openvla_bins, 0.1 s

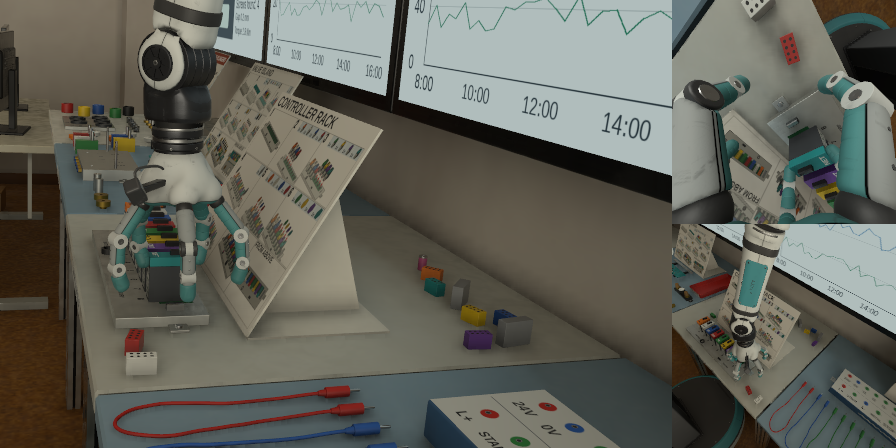R -193 57 986, -4 97 25, -32 -25 91, 127, tips 0 -72 146, 68 -22 147, 34 63 146, -34 63 146, -68 -22 147. Base. Camera 1160, 9 -97 -24

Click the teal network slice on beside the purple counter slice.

128 128 128 128 128 128 179 128 128 128 128 128 128 130 127 128 126 127 128 128 128 128 128 128 128
